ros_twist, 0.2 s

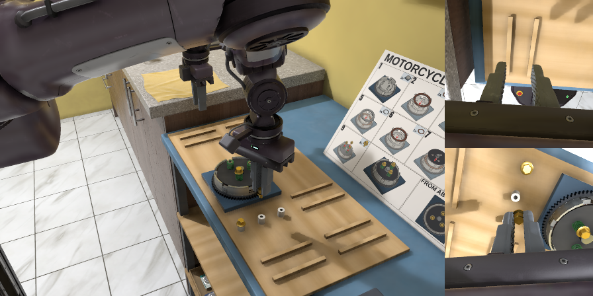R 469 -129 102, 0 0 -100, -43 90 0, 11. L 480 242 121, 0 0 -100, 0 -100 0, 30. Base. Camera 178 -635 580, 32 77 -55, 91 -40 -4

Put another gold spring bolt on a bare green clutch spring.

right_twist: {linear: {x: 0.027, y: 0.083, z: 0.062}, angular: {x: 0.01, y: -0.01, z: 2.14}}
right_gripper: {position: 0.000}
left_twist: {linear: {x: 0.000, y: 0.000, z: 0.000}, angular: {x: 0.00, y: 0.00, z: 0.00}}
left_gripper: {position: 0.030}
cmd_vel: {linear: {x: 0.000, y: 0.000}, angular: {z: 0.00}}
